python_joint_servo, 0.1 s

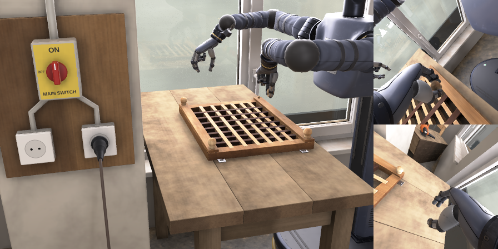R joints 121 85 -118 117 70 -63 42, 495 -399 137, 0 0 -100, 100 -9 0, 40, tips 15 19 125, 24 74 125, 6 74 125, -10 41 66, -21 39 59. L joints 96 17 -97 119 99 -46 -10, 304 -95 99, 0 1 -100, 31 95 1, 13, tips 15 -33 124, 24 -61 125, 6 -61 125, -10 -42 56, -22 -42 51. Torso joints 602. Base. Camera 932 1355 587, -18 -91 -37, -98 20 -2
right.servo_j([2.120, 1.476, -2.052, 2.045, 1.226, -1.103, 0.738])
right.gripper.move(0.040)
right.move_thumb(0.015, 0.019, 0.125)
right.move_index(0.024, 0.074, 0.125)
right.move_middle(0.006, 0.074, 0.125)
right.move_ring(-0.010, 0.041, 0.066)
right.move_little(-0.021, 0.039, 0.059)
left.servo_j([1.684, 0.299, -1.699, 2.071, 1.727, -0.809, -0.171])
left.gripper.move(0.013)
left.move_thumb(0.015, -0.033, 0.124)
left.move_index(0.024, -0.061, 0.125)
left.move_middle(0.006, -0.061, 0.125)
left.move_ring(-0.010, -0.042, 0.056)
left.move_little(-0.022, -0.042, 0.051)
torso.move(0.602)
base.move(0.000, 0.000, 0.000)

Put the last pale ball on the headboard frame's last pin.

right.servo_j([2.120, 1.477, -2.051, 2.045, 1.228, -1.103, 0.737])
right.move_thumb(0.015, 0.019, 0.124)
right.move_middle(0.006, 0.075, 0.125)
left.servo_j([1.691, 0.120, -1.702, 1.939, 1.688, -0.779, -0.076])
left.gripper.move(0.001)
left.move_thumb(0.016, -0.041, 0.121)
left.move_index(0.023, -0.056, 0.123)
left.move_middle(0.006, -0.058, 0.123)
left.move_little(-0.021, -0.041, 0.052)
